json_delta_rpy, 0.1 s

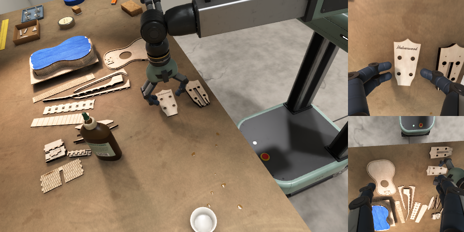R 633 -174 226, 0 0 -100, 0 100 0, 126, tips 0 -75 146, 12 74 147, -12 74 147. L 669 3 24, 0 0 -100, -100 4 0, 55, tips 0 37 135, 12 -36 136, -12 -35 136. Camera 777 514 561, -15 -62 -77, -93 35 -11

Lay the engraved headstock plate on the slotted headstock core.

{"left": {"position": {"x": 1.5, "y": 0.1, "z": -2.3}}}
